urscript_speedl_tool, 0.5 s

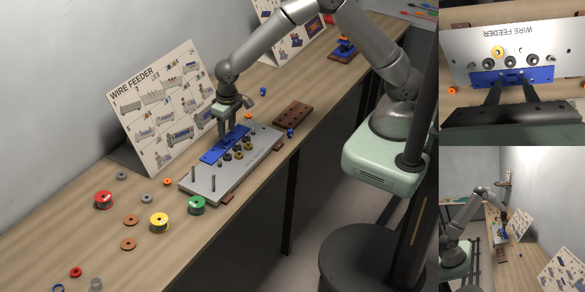R 21 1114 1454, 0 100 -1, -57 0 -82, 44. Base. Camera 1201, 0 63 78, 100 0 0

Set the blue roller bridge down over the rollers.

speedl(in_tool([0.001, -0.002, 0.024, 0.00, 0.00, 0.00]), a=5)
rq_move(152)
set_base([0.000, 0.000, 0.000])
